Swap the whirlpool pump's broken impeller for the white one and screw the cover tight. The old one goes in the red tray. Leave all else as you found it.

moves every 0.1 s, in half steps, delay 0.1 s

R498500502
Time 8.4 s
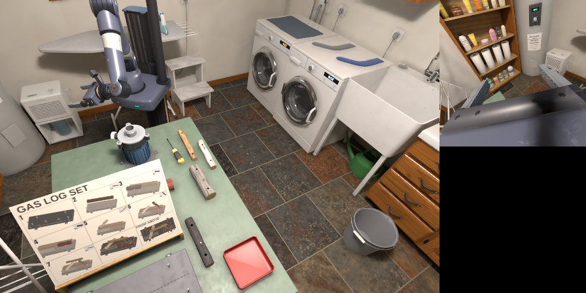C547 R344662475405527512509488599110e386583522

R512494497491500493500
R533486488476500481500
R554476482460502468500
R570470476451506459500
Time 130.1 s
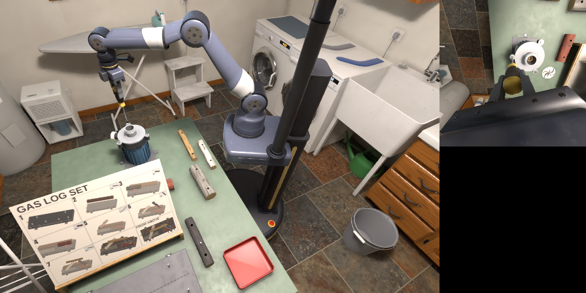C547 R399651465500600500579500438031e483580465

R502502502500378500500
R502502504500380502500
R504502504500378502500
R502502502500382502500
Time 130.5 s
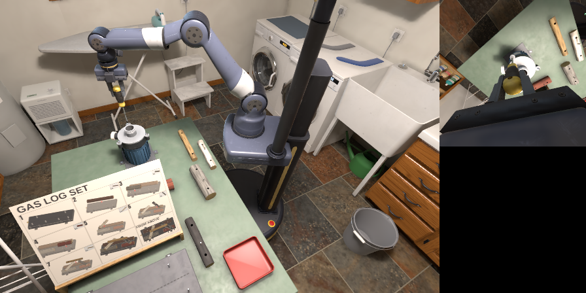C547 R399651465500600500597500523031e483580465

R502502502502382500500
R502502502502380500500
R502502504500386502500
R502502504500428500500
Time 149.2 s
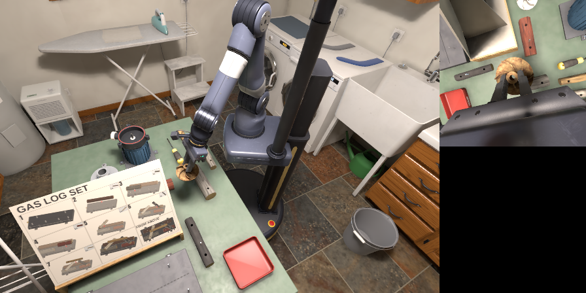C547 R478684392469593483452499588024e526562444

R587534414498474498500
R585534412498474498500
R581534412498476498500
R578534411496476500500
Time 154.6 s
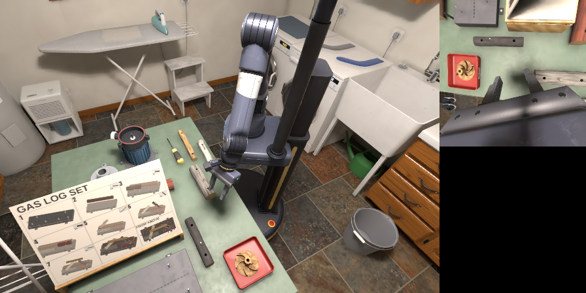C547 R503695376476593474428501570050e531566428

R410480593502534500500
R403484589502536500500
R401488582502536500500
R396492576502536500500
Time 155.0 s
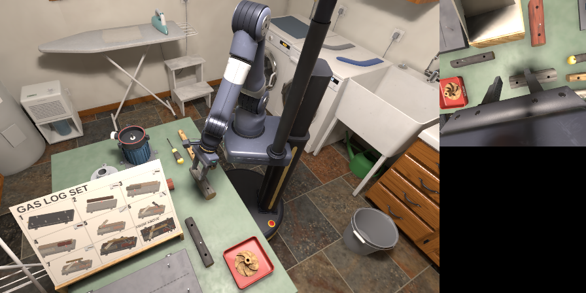C547 R484691396471594482449501586050e526563440

R391498573500536502500
R388504563500534502500
R383508551502530502500
R378518540502524502500
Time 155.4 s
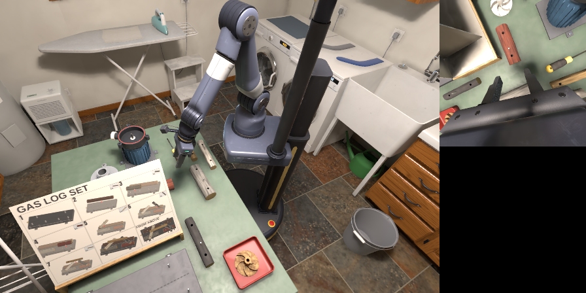C547 R461691410468594490472501596050e517564444

R376524528500520504500
R381530513501516506500
R383536497501510506500
R385544481498504504500
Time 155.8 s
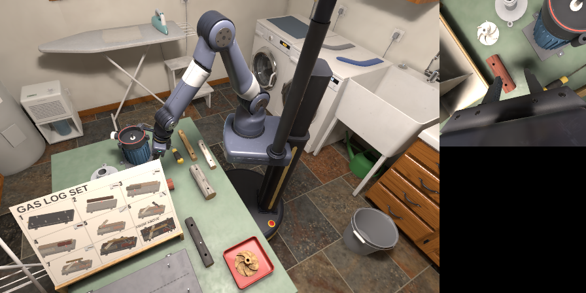C547 R435697414465594495485500599050e500572441

R389548466499502506500
R400550451499498506500
R407552440499494506500
R414554431499492506500
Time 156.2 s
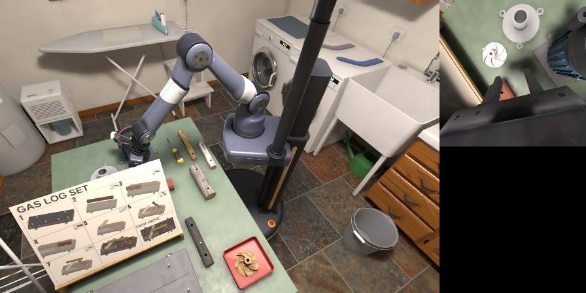C547 R412707406463593494485500599050e484586435

R425554428499492506500
R440546434499492506500
R456534449499494506500
R474518469498496504500
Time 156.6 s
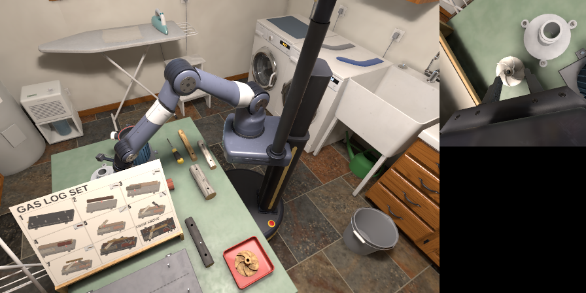C547 R397718392460591492480500598050e474603427

hold
hold
hold
hold
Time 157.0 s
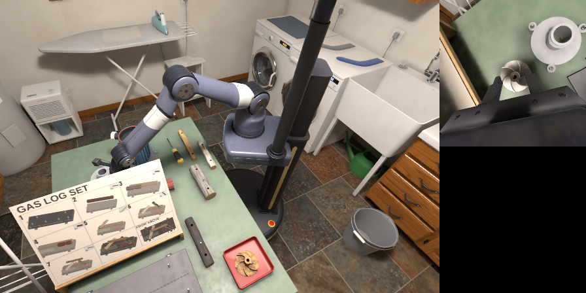C547 R395719389459591491479500598050e472608425

hold
hold
R504498502
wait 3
R502512502500500500492
R502526502
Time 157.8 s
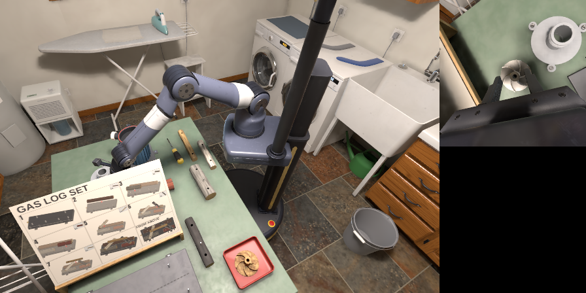C547 R395720389459591491479500598050e473608425

R502534502
R502532502
R502528502
R502520502
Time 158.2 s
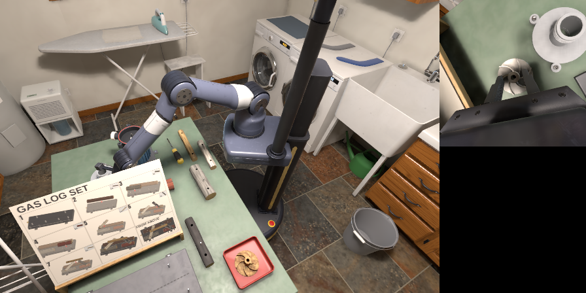C547 R396727389459591491479500598042e471612424

R502508502
R502500502
hold
R502498502500500500460
R502498502500500500460
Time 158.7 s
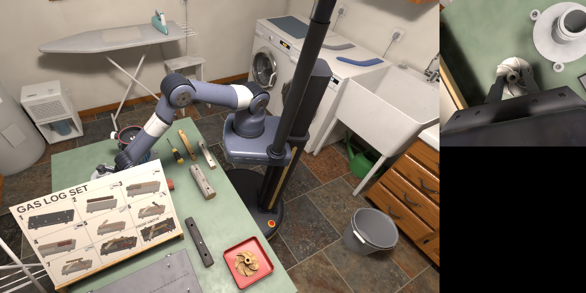C547 R396729389459591491479500598042e470614423

R500498502500500500460
hold
R502498502
hold
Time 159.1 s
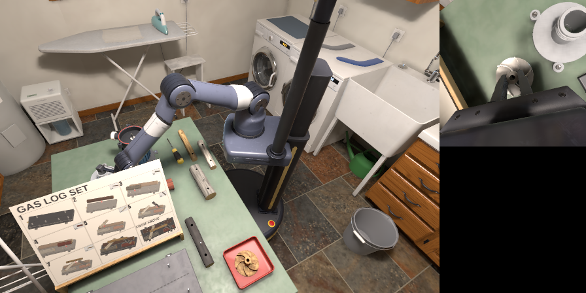C547 R396729389459591491478500598025e470614423

hold
hold
R502476502
R503454506
R503430512500502500500
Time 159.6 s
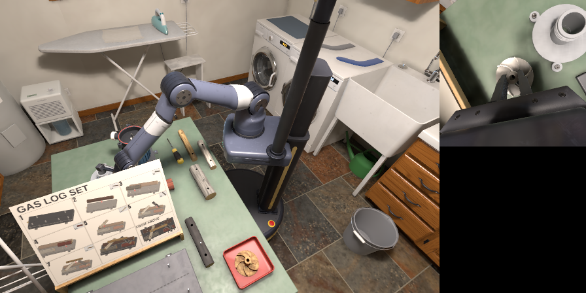C547 R396726389459591491478500598024e470613423

R504420522500504500500
R506406532500506500500
R509400541500506500500
R510398551500508500500
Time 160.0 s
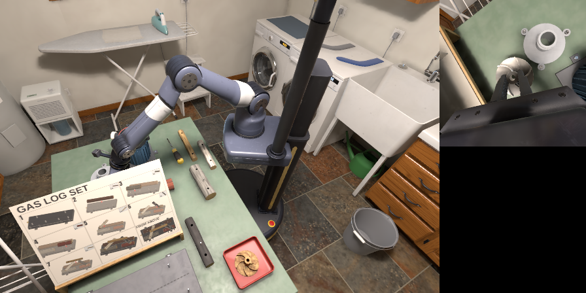C547 R397708394459591492482500598024e475601428

R513400559500510500500
R513404565500512498500
R514408571500512498500
R515424579500514500500
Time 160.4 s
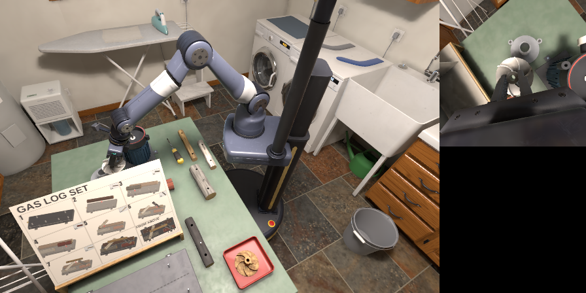C547 R399687407459591495489500599024e484585437

R518434591500516500500
R519454598502516500500
R520472604502518500500
R520494604500518500500
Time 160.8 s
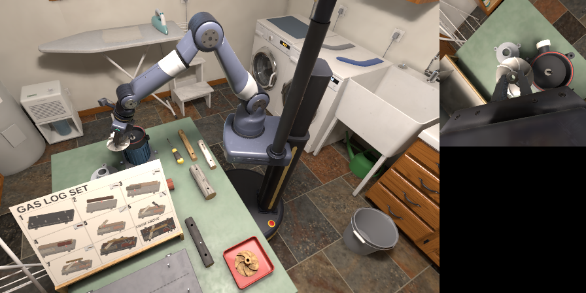C547 R403675426458591500501500600024e492575447

R519508598500516500500
R515518583500514500500
R513518565500512502500
R508512537
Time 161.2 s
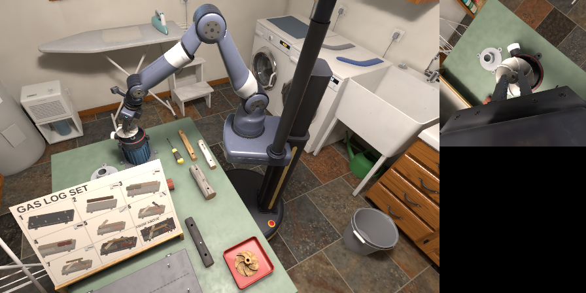C547 R406678446458591505512501599024e495572455

R503504512502502500500
R502500502
hold
R502500502
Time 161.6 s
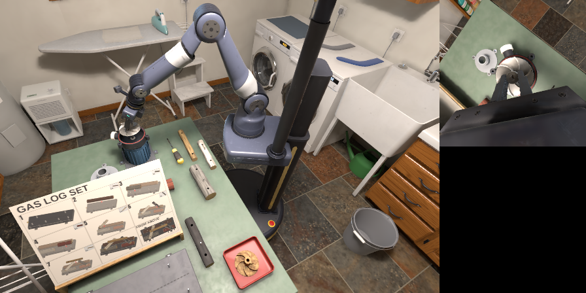C547 R406679449458591506514500599024e495572457

R502512502
R502526502
R502534502
R502534502
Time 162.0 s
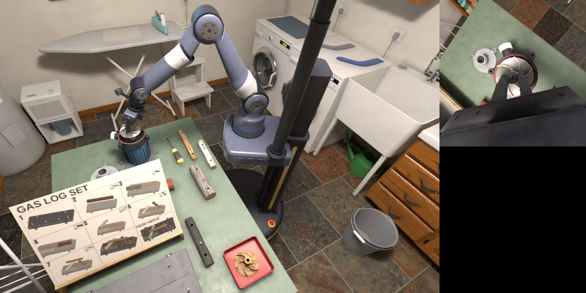C547 R407683449458591506514500599024e493573457

R502530502
R502526500
R502526500
R502526502
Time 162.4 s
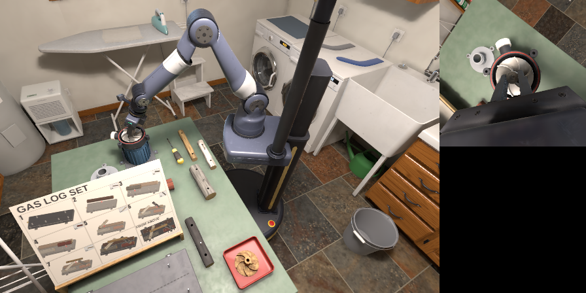C547 R407690449458591506514500599024e489576456

R502520502
R502512502
hold
R504504502
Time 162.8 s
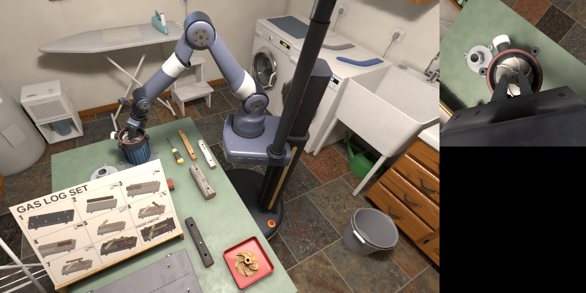C547 R406693449458591506514500599024e487578455

hold
hold
R502498502500500500500
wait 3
R500498500500500500521
hold
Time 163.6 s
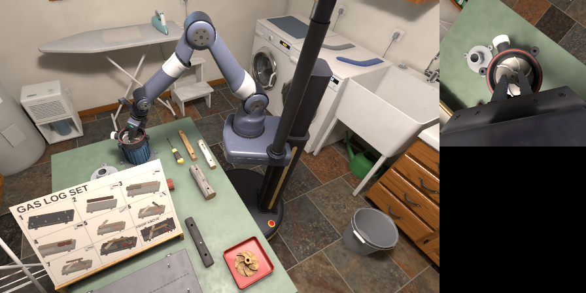C547 R407693449458591506514500599025e487577455

hold
hold
hold
hold
R502492502
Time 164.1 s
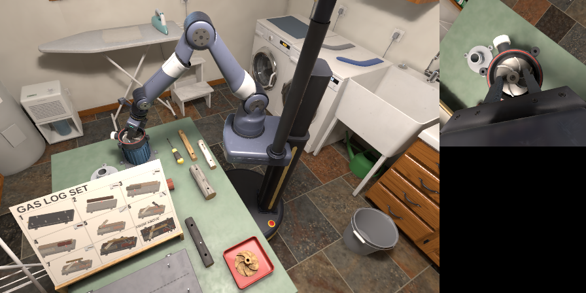C547 R406693449458591506514500599045e487578455

R504478500
R505462491500500500527
R507456473
R509458451500502500500
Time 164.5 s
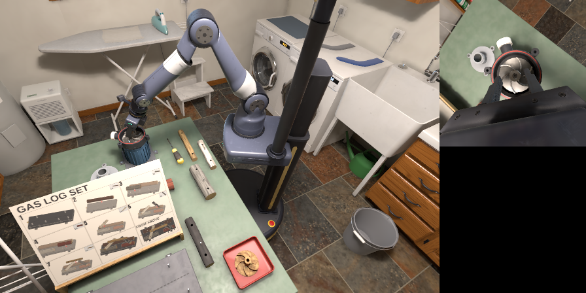C547 R407688447458591506514500599054e489576455

R508464429
R500472413500502502500
R485478403500502502500
R469492407500504502500
